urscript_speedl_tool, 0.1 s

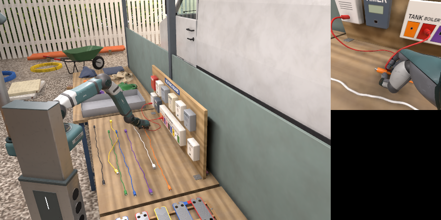R -204 953 1835, -14 83 54, 97 0 24, 1, tips 17 34 106, 18 57 108, 6 44 70. Base. Camera 964, -2 40 92, 100 4 0

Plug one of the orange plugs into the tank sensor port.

speedl(in_tool([0.030, -0.002, -0.076, 0.00, 0.00, 0.00]), a=5)
rq_move(255)
set_thumb([0.000, 0.000, 0.000])
set_index([0.000, 0.000, 0.000])
set_middle([0.000, 0.001, -0.017])
set_base([0.000, 0.000, 0.00])
